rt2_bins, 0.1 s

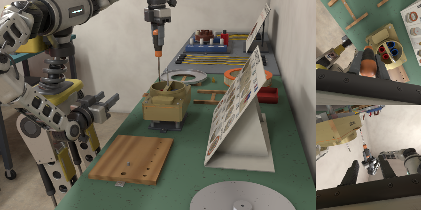R 268 -158 151, 25 96 15, -97 25 -1, 48. L 371 113 279, 0 1 -100, 72 -70 0, 29. Base. Camera 693 -1163 529, -24 90 -36, 97 24 -4

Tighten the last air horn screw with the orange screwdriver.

0 128 128 128 128 128 128 143 128 128 128 128 128 173 223 128 128 128
